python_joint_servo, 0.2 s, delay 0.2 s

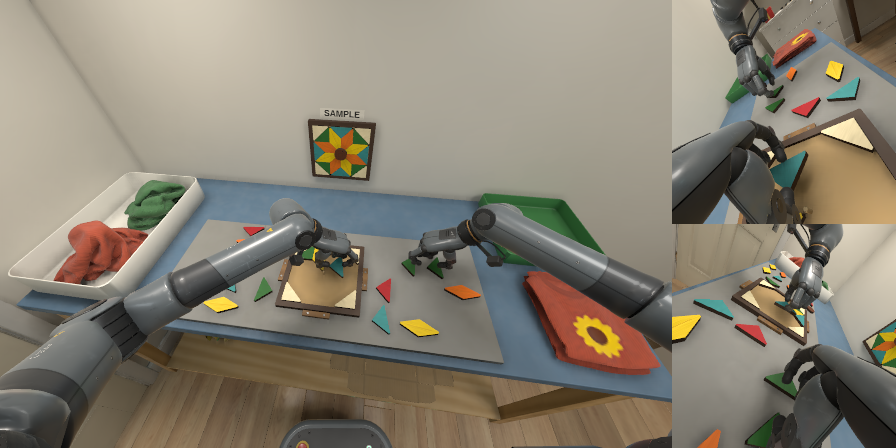R joints 25 68 -38 103 97 -56 -49, 522 -264 47, -1 0 -100, 32 95 -1, 25, tips 17 18 108, 26 74 109, 6 43 75, -13 40 66. L joints 37 36 -51 104 64 -61 -22, 519 -2 51, 1 1 -100, -20 98 1, 19, tips 17 -22 108, 26 -70 109, 6 -45 63, -14 -43 57. Torso joints 677. Base. Camera 130 -1 632, 68 0 -73, -1 -100 0
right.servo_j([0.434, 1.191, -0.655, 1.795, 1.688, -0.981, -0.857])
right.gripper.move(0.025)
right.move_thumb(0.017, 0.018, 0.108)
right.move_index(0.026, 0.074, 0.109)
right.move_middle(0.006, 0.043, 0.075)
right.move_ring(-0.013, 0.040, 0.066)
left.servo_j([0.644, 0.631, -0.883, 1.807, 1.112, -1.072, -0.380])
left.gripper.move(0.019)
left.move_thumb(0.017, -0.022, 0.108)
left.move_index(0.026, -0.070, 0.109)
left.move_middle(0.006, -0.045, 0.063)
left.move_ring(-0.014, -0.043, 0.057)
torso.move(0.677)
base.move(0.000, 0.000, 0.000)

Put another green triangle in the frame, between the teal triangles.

right.servo_j([0.471, 1.138, -0.648, 1.644, 1.758, -1.076, -1.055])
right.move_index(0.027, 0.074, 0.109)
right.move_middle(0.006, 0.044, 0.074)
left.servo_j([0.699, 0.543, -0.941, 1.746, 1.169, -1.092, -0.495])
left.gripper.move(0.004)
left.move_thumb(0.018, -0.029, 0.106)
left.move_index(0.026, -0.064, 0.107)
left.move_middle(0.006, -0.045, 0.064)
left.move_ring(-0.013, -0.042, 0.057)
